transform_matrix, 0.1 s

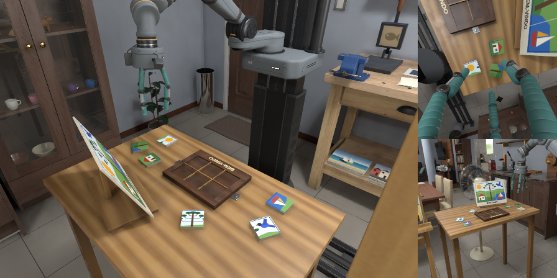R 691 -48 163, 11 7 -99, 89 44 13, 85. Base. Camera 1179 677 555, -62 -59 -52, -68 73 -1
matrix: -0.447 0.888 0.112 0.691 0.894 0.442 0.067 -0.048 0.010 0.130 -0.991 0.163; gripper: 0.085
base: 0.000 0.000 0.000

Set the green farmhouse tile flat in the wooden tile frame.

matrix: -0.209 0.963 0.168 0.730 0.978 0.206 0.037 -0.023 0.001 0.172 -0.985 0.117
